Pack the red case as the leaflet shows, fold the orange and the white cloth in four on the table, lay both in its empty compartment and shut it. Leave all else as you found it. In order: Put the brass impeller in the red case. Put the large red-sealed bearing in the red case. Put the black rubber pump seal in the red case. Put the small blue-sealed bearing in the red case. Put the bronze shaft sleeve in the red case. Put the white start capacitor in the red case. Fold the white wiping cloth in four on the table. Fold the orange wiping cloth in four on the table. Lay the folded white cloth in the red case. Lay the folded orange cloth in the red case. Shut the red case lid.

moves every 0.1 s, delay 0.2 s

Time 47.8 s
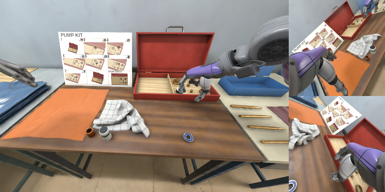C541 R542558317500600501437500578046t515517624i524578625m506578625r490540566e615526253 L410538296500600500453500412096t515512623i521394624m504394625r487393622e372529219 E503541

R496511469499483500500e508503483
R496516465499483501500e508505480
R497520469499486501500
R497521475499487500500
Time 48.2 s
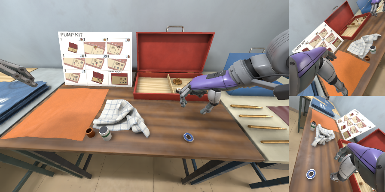C542 R541560302500600501419500559046t515517624i524578625m506578625r490540566e619527245 L410538296500600500453500412096t515512623i521394624m504394625r487393622e372529219 E503541

R497517483500490500500
R498514488500492500500
R500507494
R500502499
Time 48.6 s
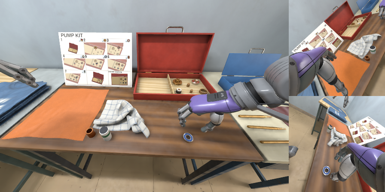C541 R539569291500600500409500542046t515517624i524578625m506578625r490540566e621530240 L410539296500600500453500412096t515512623i521394624m504394625r487393622e372529218 E503541

hold
hold
R499510499
R498519499
R498523500
